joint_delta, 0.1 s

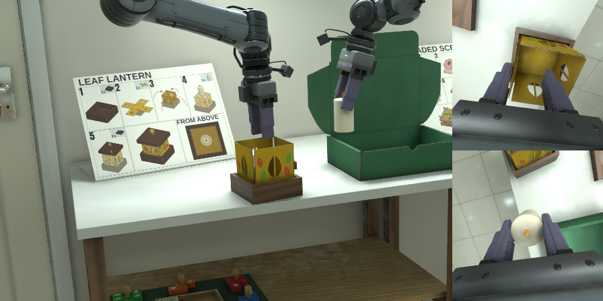R joints -59 9 0 127 -49 -60 131, 45 -147 205, -6 30 -95, 98 19 0, 43. L joints -33 14 -59 107 54 -64 119, 62 45 145, 2 -4 -100, -91 -41 0, 48. Torso joints 700. Base. Camera -1527 85 481, 97 3 -23, 2 -100 -6

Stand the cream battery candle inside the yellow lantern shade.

R501523362495730468381490 L496476589519381488534500
